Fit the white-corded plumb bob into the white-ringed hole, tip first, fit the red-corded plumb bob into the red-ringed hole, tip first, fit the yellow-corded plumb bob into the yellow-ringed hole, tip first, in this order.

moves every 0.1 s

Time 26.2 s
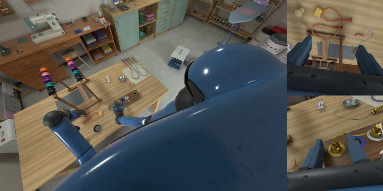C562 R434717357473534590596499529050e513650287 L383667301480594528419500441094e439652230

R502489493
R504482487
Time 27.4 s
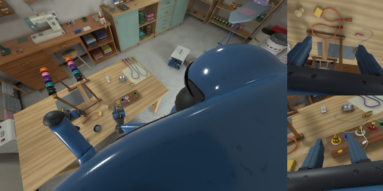C562 R442700337473535590596499529050e533653282 L383667301480594528419500441094e439652230

hold
hold
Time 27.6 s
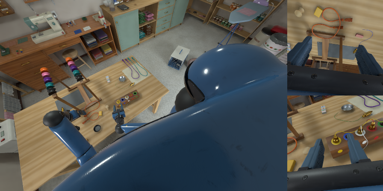C562 R442700337473535590596499529050e533653282 L383667301480594528419500441094e439652230

hold
hold
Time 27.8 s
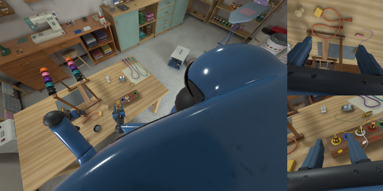C562 R442700337473535590596499529050e533653282 L383667301480594528419500441094e439652230

hold
hold
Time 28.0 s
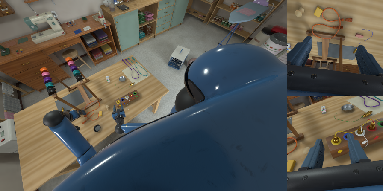C562 R442700337473535590596499529050e533653282 L383667301480594528419500441094e439652230

hold
hold
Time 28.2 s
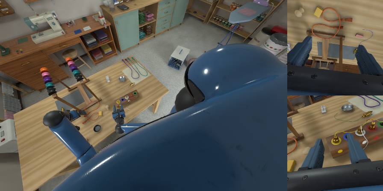C562 R442700337473535590596499529050e533653282 L383667301480594528419500441094e439652230

done
